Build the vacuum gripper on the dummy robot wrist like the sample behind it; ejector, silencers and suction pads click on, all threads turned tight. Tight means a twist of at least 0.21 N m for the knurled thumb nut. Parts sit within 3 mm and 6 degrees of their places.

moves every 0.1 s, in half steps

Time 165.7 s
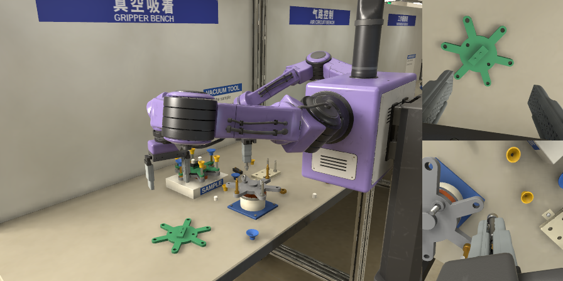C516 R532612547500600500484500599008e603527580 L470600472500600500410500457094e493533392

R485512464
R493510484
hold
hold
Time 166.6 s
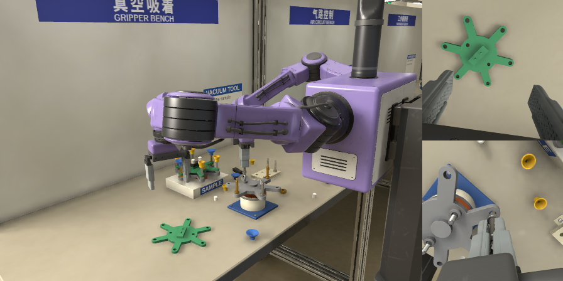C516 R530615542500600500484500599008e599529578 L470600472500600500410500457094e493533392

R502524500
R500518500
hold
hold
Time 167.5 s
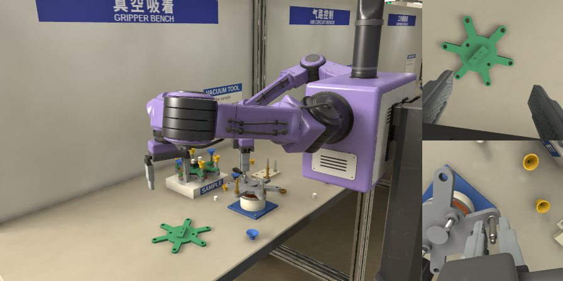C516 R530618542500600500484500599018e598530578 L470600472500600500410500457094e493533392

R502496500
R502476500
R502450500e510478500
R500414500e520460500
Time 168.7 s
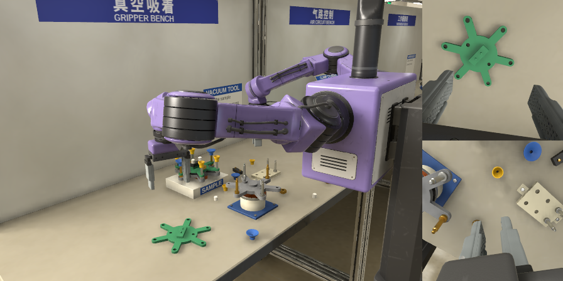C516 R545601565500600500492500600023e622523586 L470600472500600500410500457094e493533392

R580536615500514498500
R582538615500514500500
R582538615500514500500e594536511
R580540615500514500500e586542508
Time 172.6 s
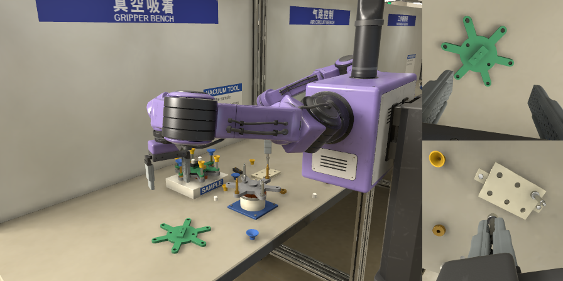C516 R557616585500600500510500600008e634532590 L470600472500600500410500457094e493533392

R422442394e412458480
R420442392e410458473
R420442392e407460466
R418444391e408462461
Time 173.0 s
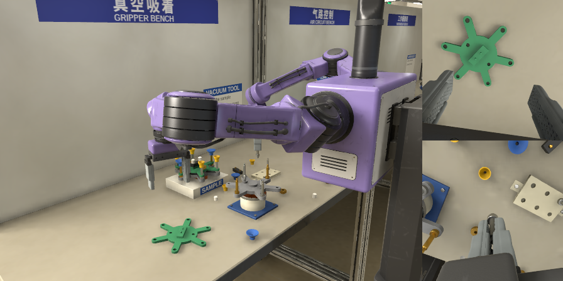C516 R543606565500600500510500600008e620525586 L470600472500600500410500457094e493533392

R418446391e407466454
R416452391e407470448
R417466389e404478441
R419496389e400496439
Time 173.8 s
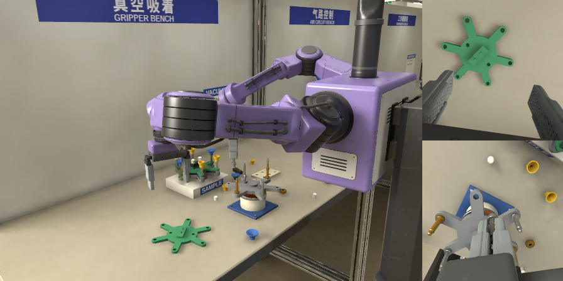C516 R518604532501600500510500600008e589523568 L470600471500600500410500457094e493533392

R473572464e459542473
R487548483e480526488
Re491516496
hold
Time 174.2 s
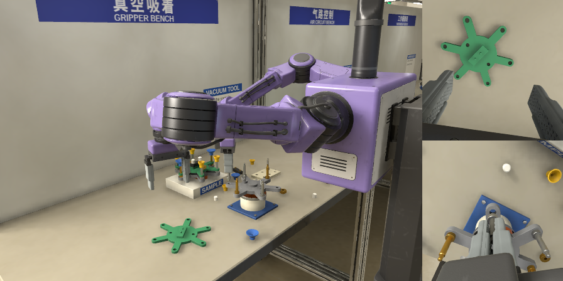C516 R515613527500600500510500600008e584528564 L470600472500600500410500457094e493533392

hold
hold
R502508500
R502518500
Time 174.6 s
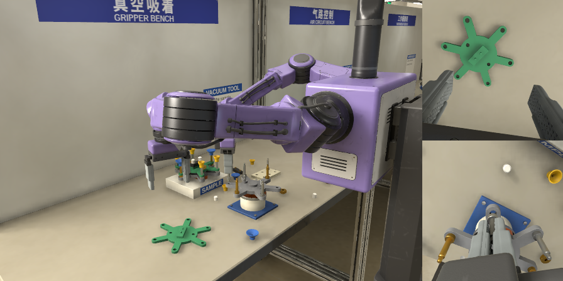C516 R515614527500600500510500600008e584529565 L470600472500600500410500457094e493533392

R502524500
R502524500
R502518500
hold
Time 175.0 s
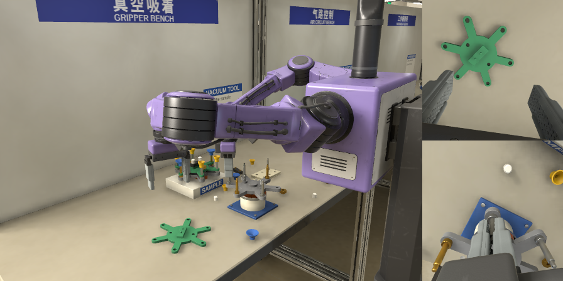C516 R515618527500600500510500600008e583530564 L470600472500600500410500457094e493533392

R500504500
hold
hold
R500500500500500500510
hold
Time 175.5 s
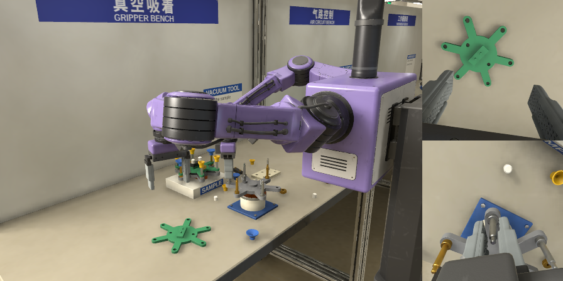C516 R515618527500600500510500600018e583531564 L470600472500600500410500457094e493533392

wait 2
R500496500
R500476500
R500450500
R502416502e518458504
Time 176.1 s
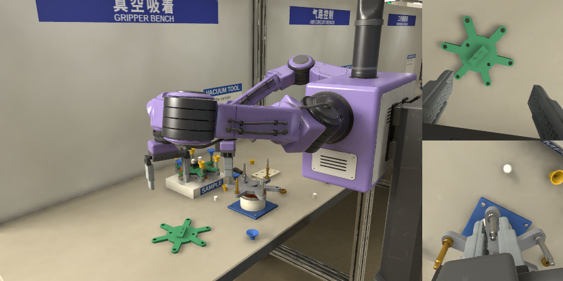C516 R515616527500600500510500600018e583529564 L470600472500600500410500457094e493533392

R505394507500500500505e527448508
R520392531e544450523
R538412561e561456539
R555446591e578472557
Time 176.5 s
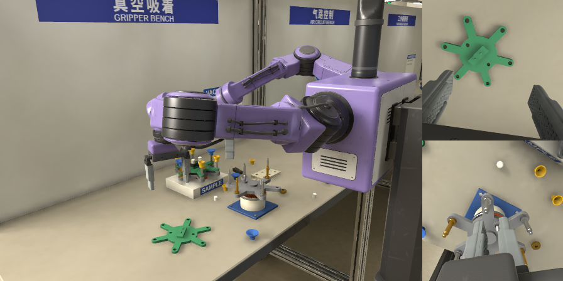C516 R517599531500600500510500600018e589521567 L470600471500600500410500457094e493533392

R567478612e587490565
R573502621e593502566
R575514624e595512563
R575520622e595518556
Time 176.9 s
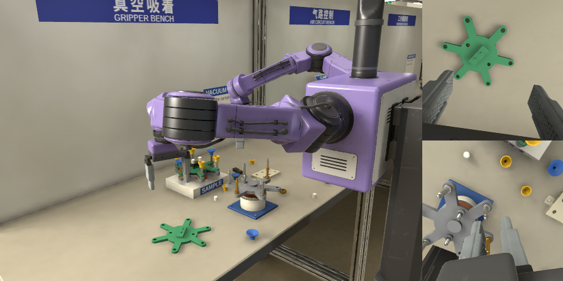C516 R527597549499600500510500600023e604520578 L470600472500600500410500457094e493533392

R575526622e593526552
R575530622e591530545
R573532621e590532539
R573534621e587534532
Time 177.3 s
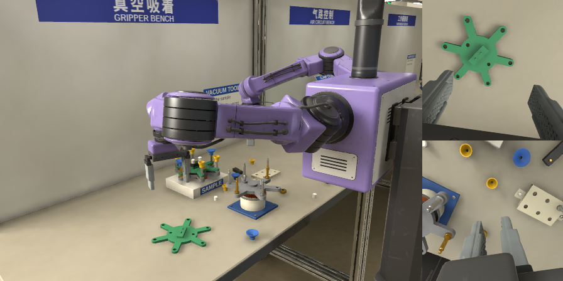C516 R539601568500600500510500600023e619524586 L470600472500600500410500457094e493533392

R573534619
R573534619
R573534619
R571536619e567536512
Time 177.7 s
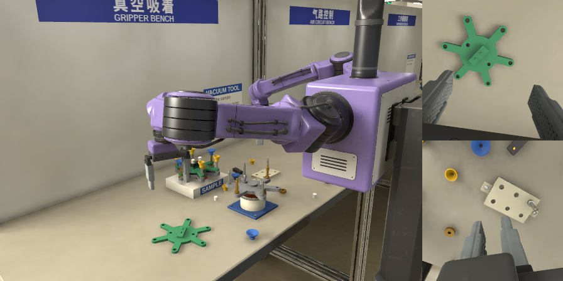C516 R549606585500600500510500600023e632529589 L470600472500600500410500457094e493533392

R570544615
R556568593
R542588566
R523592535
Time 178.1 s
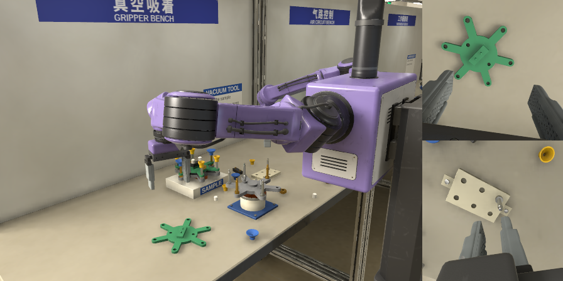C516 R560616604500600500510500600023e639536591 L470600472500600500410500457094e493533392

R511578517
R503550505
hold
hold
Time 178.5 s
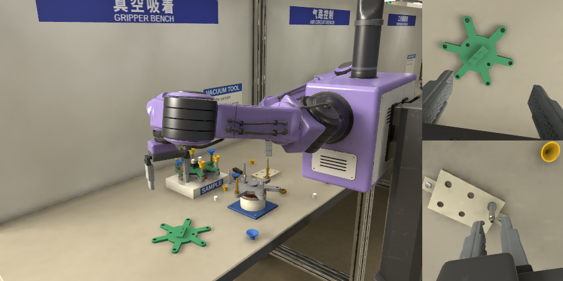C516 R561626606500600500510500600023e638539591 L470600472500600500410500457094e493533392

R500502500
hold
hold
R498514500
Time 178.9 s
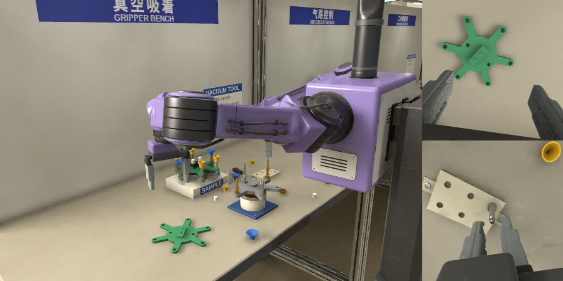C516 R561627606500600500510500600023e637539591 L470600472500600500410500457094e493533392

R498530500e496518501
R498544500
R498550500
R498542500
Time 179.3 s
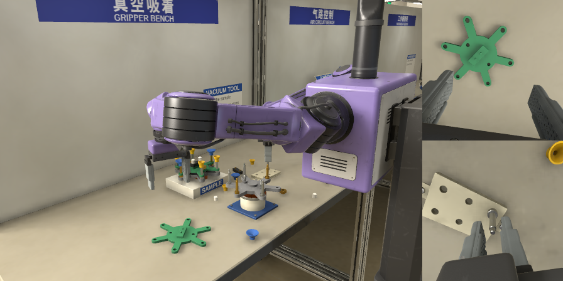C516 R561632606500600500510500600023e636542591 L470600472500600500410500457094e493533392

R500532500
R500520500
hold
hold
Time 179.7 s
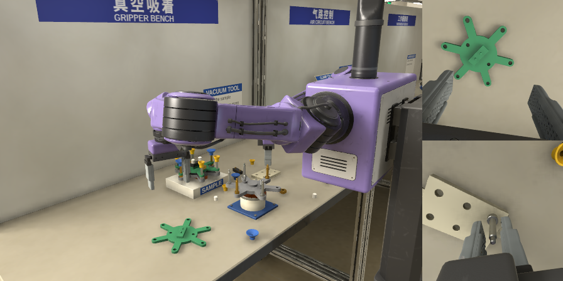C516 R561636606500600500510500600023e634543591 L470600472500600500410500457094e493533392

R500500500500500500477
hold
hold
hold
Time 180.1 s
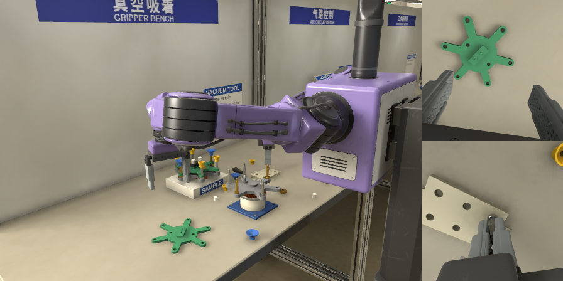C516 R561637606500600500510500600008e634544591 L470600472500600500410500457094e493533392

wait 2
R500474498
R499448494
R498422469
R497412436e525464497
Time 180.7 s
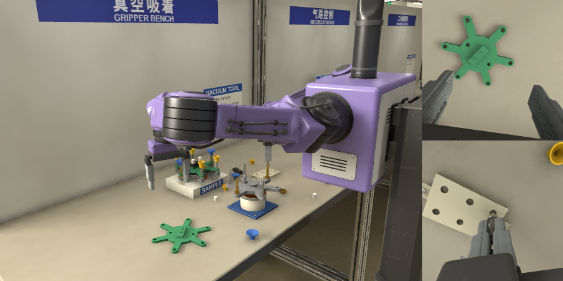C516 R561630605500600500510500600008e636541591 L470600472500600500410500457094e493533392

R496416401
R494426378
R493438364
R493442358e489464494
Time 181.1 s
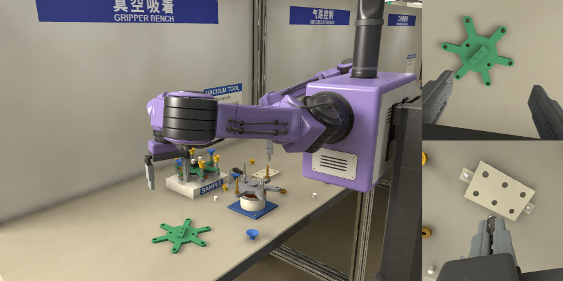C516 R560618588500600501510499600008e639534590 L470600472500600500410500457094e493533392

R491444355
R491444355
R493444356
R493444356e450452484
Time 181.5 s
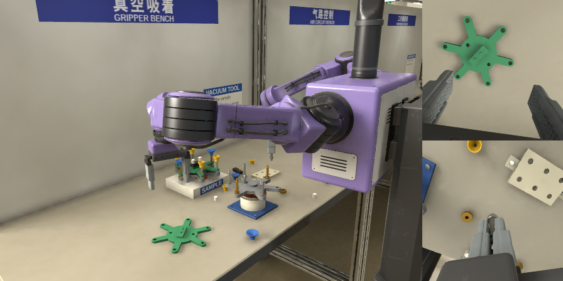C516 R558609565500600501510499600008e634527589 L470600472500600500410500457094e493533392

R493448354e441452480
R491458353e428452475
R492478351e413456468
R492504351e399468463
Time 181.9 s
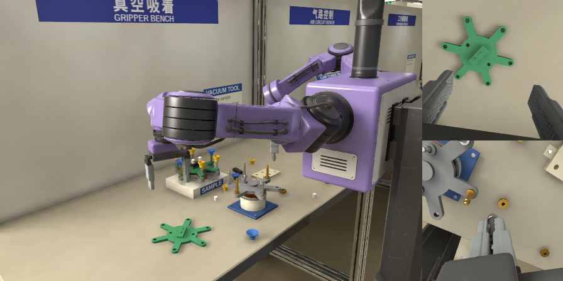C516 R557602542500600501510499600008e624519585 L470600472500600500410500457094e493533392

R493532358e390486459
R494554370e388502457
R496564399e404516462
R496562432e428522473
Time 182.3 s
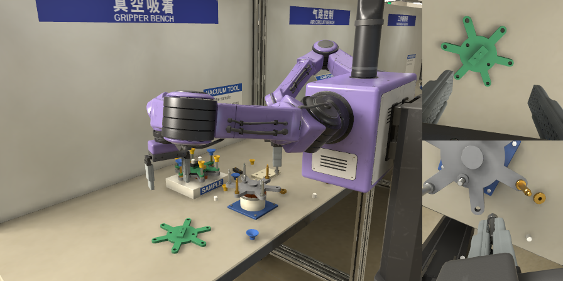C516 R556608521501600501510499600008e606518578 L470600471500600500410500457094e493533392

R497544463
hold
hold
R500502498
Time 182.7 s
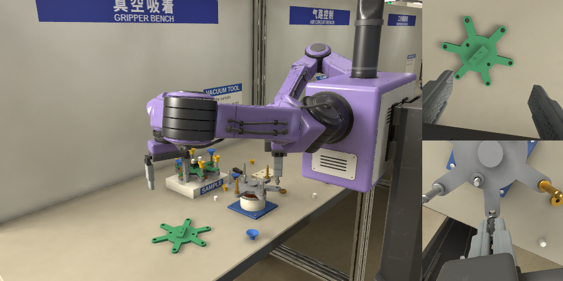C516 R556614517500600500510500600008e601520576 L470600472500600500410500457094e493533392

hold
hold
R500508500
R500518500
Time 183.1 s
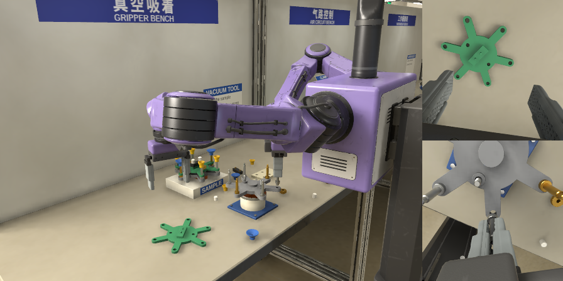C516 R556614517500600500510500600008e601520576 L470600472500600500410500457094e493533392

R502524500
R500524500
R500518500
R500510500
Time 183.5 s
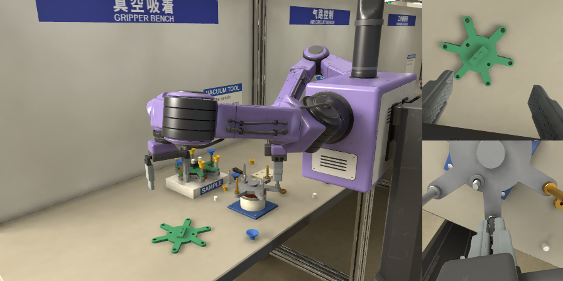C516 R556618517500600500510500600008e599522576 L470600472500600500410500457094e493533392

hold
hold
hold
R500500500500500500510
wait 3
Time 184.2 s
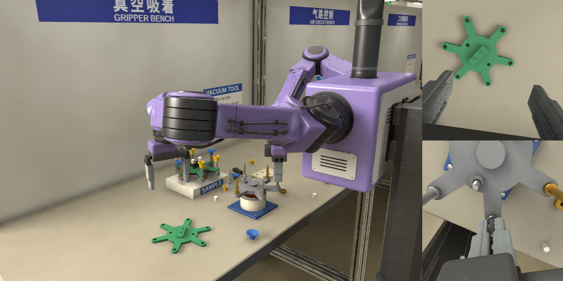C516 R556618517500600500510500600017e599522576 L470600472500600500410500457094e493533392

hold
hold
R502486500 L502510502500490500476
R502466500e516482503 L507532507500476500500
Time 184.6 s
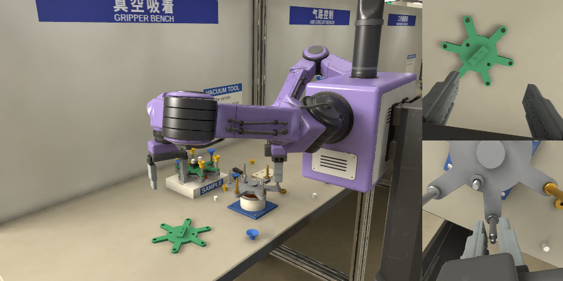C516 R556617517500600500510500600018e599522576 L470601472500600500411500455070e493533392

R500434500e526468503 L512558513500456500500
R500404500e538454502 L517584518500438500500
R509390516e560448506 L520600522500424500500
R524392542500502500500e588454518 L521610525500416500500
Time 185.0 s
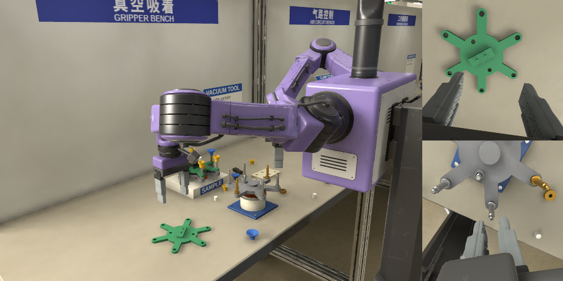C516 R556603518500600500510500600018e605516576 L472614475500600499430500428070e491533396

R542414572e614474534 L521612525502414502500
R557444598500504500500e634498544 L522614523502414502500
R562470617500506500500e642520544 L518604520502422502500
R562484627500508498500e645536538 L512588513502434500500
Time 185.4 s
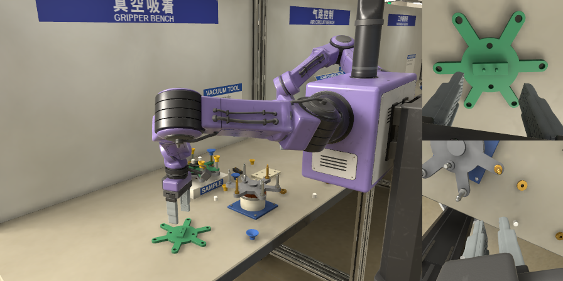C516 R564594533499600500512500599018e624514583 L475631478500600499469499405070e487535405

R559488631500508498500e643546528 L507562507502454500500
R559490629500506498500e641552519 L502536502
R566490626500506498500e640558506 L502516500500488500500
R573490623502506498500e635568497 L502504500500496500500
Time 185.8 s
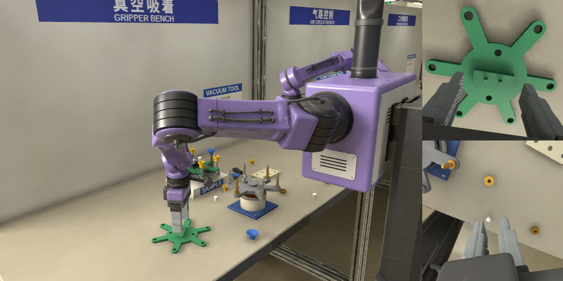C516 R574591553499600499516501599018e647522586 L476637479500600500484500401070e486536409

R576502616502506498500e629572488
R574522605502506498500
R561542582500506498500
R539554551
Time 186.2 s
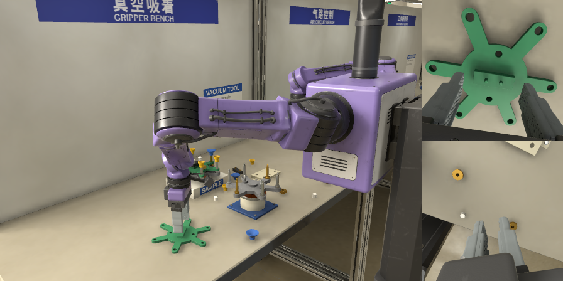C516 R585594569499600500519501598018e666533584 L476637479500600500485500401070e486537409

R519550526500504498500
R508534510
hold
hold
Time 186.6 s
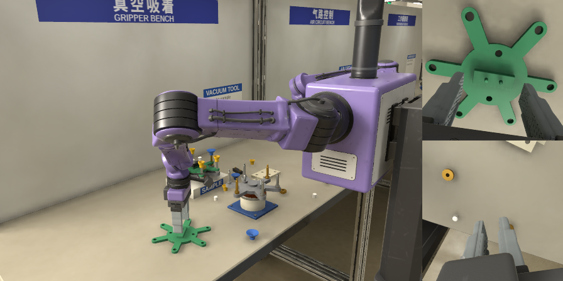C516 R586600571500600500520500598018e669537583 L476637479500600500484500401070e486537409

hold
L500500500
L500502500
L498516498
L500532498
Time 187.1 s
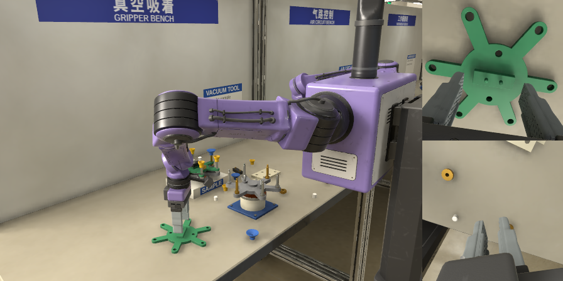C516 R586600571500600500520500598018e669537583 L476638479500600500484500401070e486537409

L500538498
L500534498
L500522500
hold
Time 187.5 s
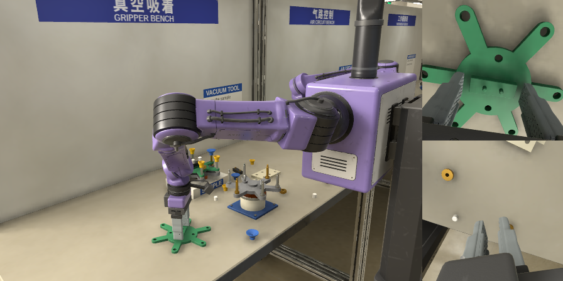C516 R586600571500600500520500598018e669537583 L476643478500600500484500401070e485538412

hold
L500500500500500500460
L500500500500500500460
L500500500500500500460
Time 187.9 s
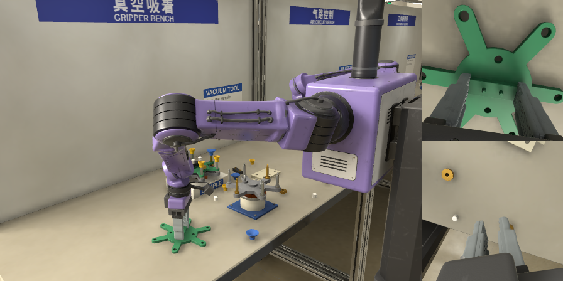C516 R586600571500600500520500598018e669537583 L476644478500600500484500401055e485539412

L500500500500500500490
L500500500500500500490
L500500500500500500490
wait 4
L500478500
L502452500
L514420511500504500500e509470475
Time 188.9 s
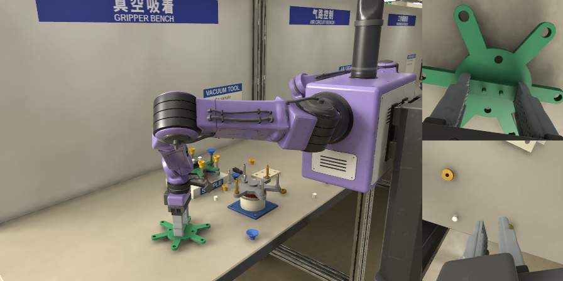C516 R586600571500600500520500598018e669537583 L476640479500600500484500401055e485537411

L530398521500510500500e511466478
L548388534500518500500
R500500500 L561386543500524500500
L569388551500528500500
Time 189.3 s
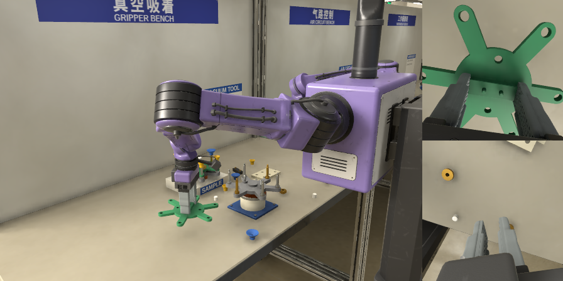C516 R586600571500600500520500598018e669537583 L483623484499600500475500403055e487531408

L573392554500528500500e506450528
L580398557498528500500e506450540
L587410561498528498500
L598430569500528498500
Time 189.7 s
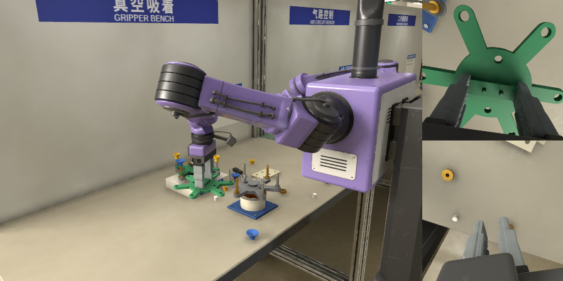C516 R586600571500600500520500598018e669537584 L496607493500600500461500408055e488523414

L605450577500530498500
L612470580500530500500e510464602
L614484583500530500500e514474611
L616492583500528500500e519482616
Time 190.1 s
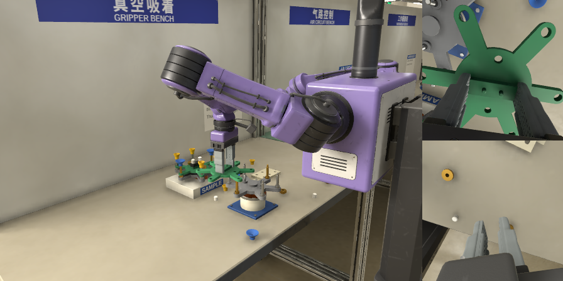C516 R586600571500600500520500598018e669537584 L511602504499600499448499415055e490516429

L616496583500528498500e525488617
L612500582502526498500e531494617
L605508577502526498500e533502609
L582522560502522498500e527512587
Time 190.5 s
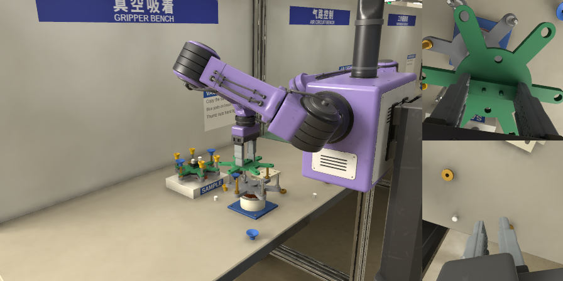C516 R586600571500600500520500598018e669536584 L530602519499600499434499425055e494514448

L555534538502518498500e518520563
L529530520e507520534
hold
hold
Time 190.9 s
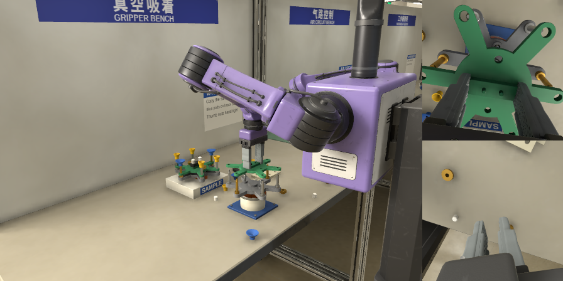C516 R586600571500600500520500598018e669537584 L536606522500600500430500429055e496517456

L500502500500500500500
hold
hold
L498506500
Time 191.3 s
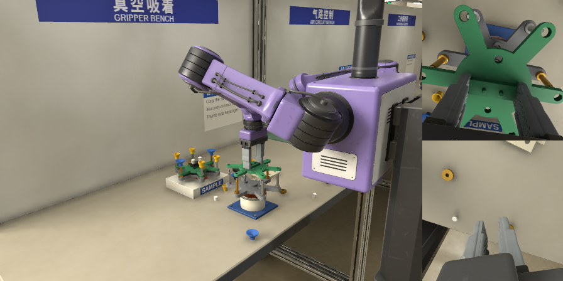C516 R586600571500600500520500598018e669537584 L536607522500600500430500429055e496517456

L498512500
L498518498
L500520500
L500520500
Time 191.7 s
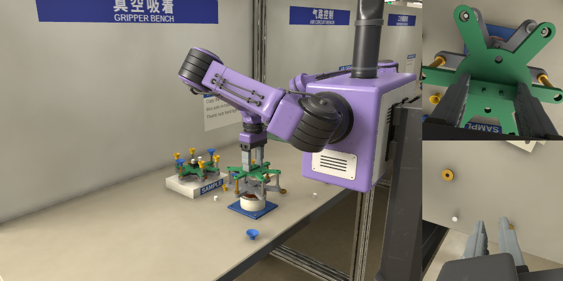C516 R586600571500600500520500598018e669537584 L535609522500600500430500429055e496518457

L500518500
L500514500
hold
hold
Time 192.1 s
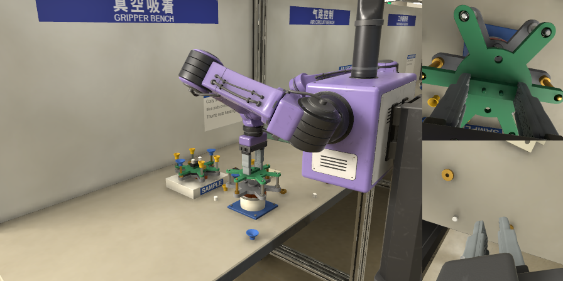C516 R586600571500600500520500598018e669537584 L535612522500600500430500429055e496519458

hold
hold
L500514498
L500528498
L500540498e496526511
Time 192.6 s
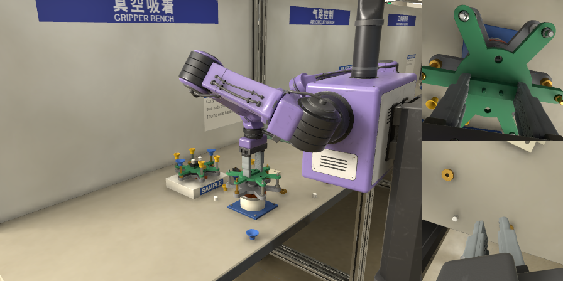C516 R586600571500600500520500598018e669537584 L535614522500600500430500429055e496520458

L500542500
L500536500
L500526500
L500516500
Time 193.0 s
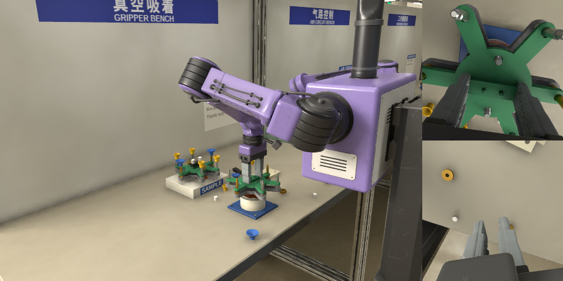C516 R586600571500600500520500598018e669537584 L535620522500600500430500429055e496524460

hold
hold
hold
L500500500500500500510
hold
